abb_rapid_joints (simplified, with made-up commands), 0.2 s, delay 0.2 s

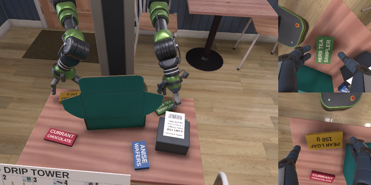R joints -15 -3 93 -39 -97 -80, 433 -200 56, 0 0 -100, -4 100 0, 126, tips 0 -73 145, 12 72 146, -12 72 146. L joints -3 -2 91 -21 -54 -146, 513 228 52, 0 0 -100, 92 40 -1, 70, tips 0 44 146, 12 -43 147, -12 -43 147. Torso joints 735. Base. Camera 1074 34 742, -66 8 -74, 9 100 2
T_ROB_R: MoveAbsJ [-14.7,-3.0,92.5,-39.5,-97.3,-80.2], v10, fine, tool0;
T_ROB_R: g_MoveTo 126.1;
T_ROB_R: Set_thumb [0.0,-72.8,145.3];
T_ROB_R: Set_index [11.5,71.6,146.4];
T_ROB_R: Set_middle [-11.5,71.6,146.4];
T_ROB_L: MoveAbsJ [-3.3,-1.8,90.7,-20.8,-54.1,-146.3], v10, fine, tool0;
T_ROB_L: g_MoveTo 69.7;
T_ROB_L: Set_thumb [0.0,43.9,145.5];
T_ROB_L: Set_index [11.5,-42.9,146.9];
T_ROB_L: Set_middle [-11.5,-42.9,146.9];
Set_torso [734.5];
Set_base [0.0,0.0,0.0];

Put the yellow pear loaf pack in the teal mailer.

T_ROB_R: MoveAbsJ [-14.7,-2.3,86.3,-39.1,-93.0,-76.7], v150, fine, tool0;
T_ROB_R: Set_thumb [0.0,-72.9,145.3];
T_ROB_R: Set_index [11.5,71.7,146.3];
T_ROB_R: Set_middle [-11.5,71.7,146.3];
T_ROB_L: MoveAbsJ [-3.3,-1.0,84.4,-22.4,-49.0,-143.6], v150, fine, tool0;
T_ROB_L: g_MoveTo 59.0;
T_ROB_L: Set_thumb [0.0,39.2,145.1];
T_ROB_L: Set_index [11.5,-39.1,146.4];
T_ROB_L: Set_middle [-11.5,-39.1,146.4];
Set_base [0.1,-0.1,0.0];
